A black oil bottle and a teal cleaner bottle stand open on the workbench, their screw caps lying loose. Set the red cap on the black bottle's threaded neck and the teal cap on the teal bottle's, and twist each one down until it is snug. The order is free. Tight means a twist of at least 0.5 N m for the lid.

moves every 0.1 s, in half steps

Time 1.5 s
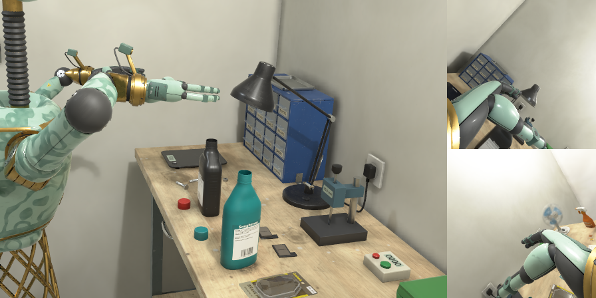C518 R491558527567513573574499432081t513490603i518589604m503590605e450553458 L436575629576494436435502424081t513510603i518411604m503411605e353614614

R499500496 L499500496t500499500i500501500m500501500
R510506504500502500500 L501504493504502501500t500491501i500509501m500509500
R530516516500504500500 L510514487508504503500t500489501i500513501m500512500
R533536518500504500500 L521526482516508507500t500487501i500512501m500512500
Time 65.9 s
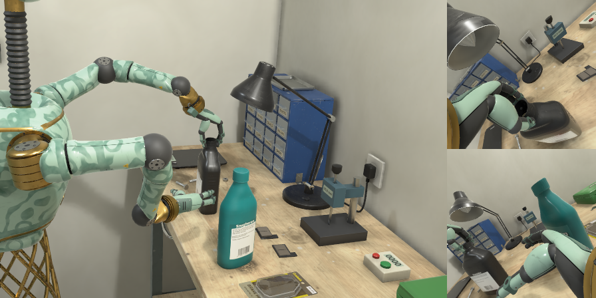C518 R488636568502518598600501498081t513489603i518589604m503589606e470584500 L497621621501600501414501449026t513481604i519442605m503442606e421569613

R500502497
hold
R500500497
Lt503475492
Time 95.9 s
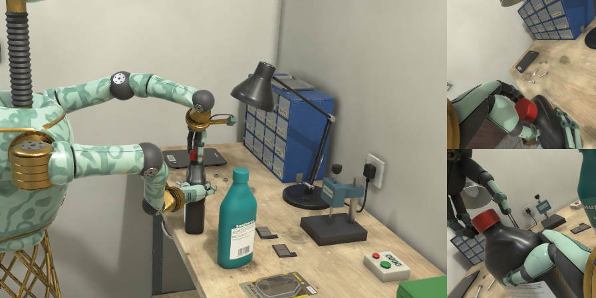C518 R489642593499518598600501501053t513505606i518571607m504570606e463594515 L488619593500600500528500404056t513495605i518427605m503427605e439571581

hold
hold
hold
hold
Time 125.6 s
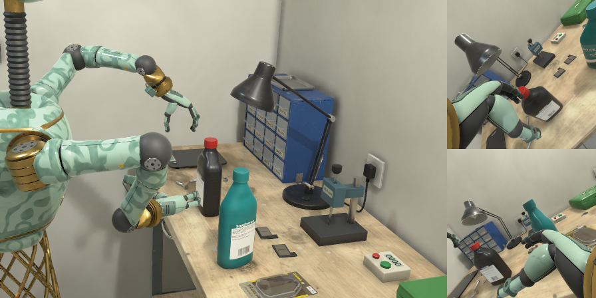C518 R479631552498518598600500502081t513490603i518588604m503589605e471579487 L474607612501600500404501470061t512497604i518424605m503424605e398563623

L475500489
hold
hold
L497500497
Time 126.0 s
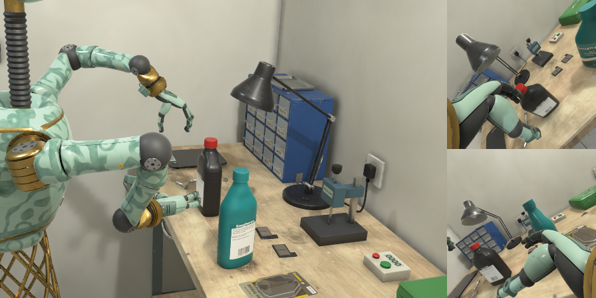C518 R479631552498518598600500502081t513490603i518588604m503589605e471579487 L471607611500600500404500470061t512497604i518424605m503424605e396564624

hold
hold
hold
hold
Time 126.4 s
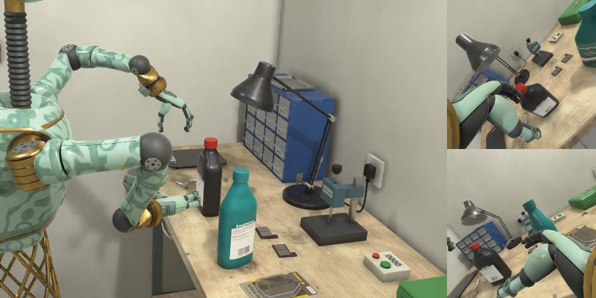C518 R479631552498518598600500502081t513490603i518588604m503589605e471579487 L471607611500600500404500470061t512497604i518424605m503424605e396564624

L499500496
hold
hold
hold
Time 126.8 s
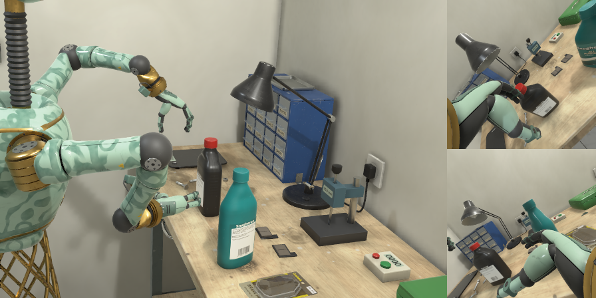C518 R479631552498518598600500502081t513490603i518588604m503589605e471579487 L471608611500600500404500470061t512497604i518424605m503424605e396564624

hold
hold
hold
hold
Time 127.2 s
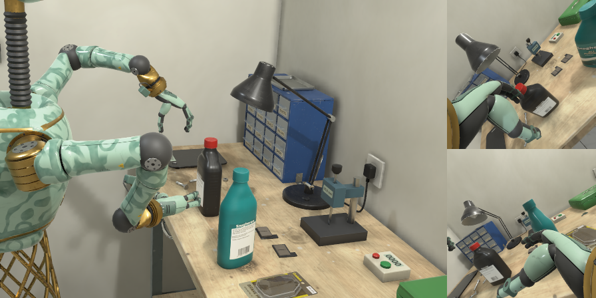C518 R479631552498518598600500502081t513490603i518588604m503589605e471579487 L471608611500600500404500470061t512497604i518424605m503424605e396564624

hold
hold
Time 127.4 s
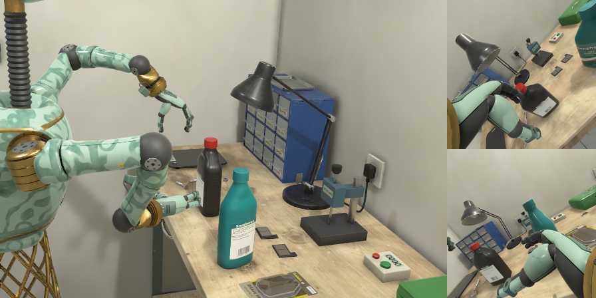C518 R479631552498518598600500502081t513490603i518588604m503589605e471579487 L471608611500600500404500470061t512497604i518424605m503424605e396564624

hold
hold
hold
hold
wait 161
done
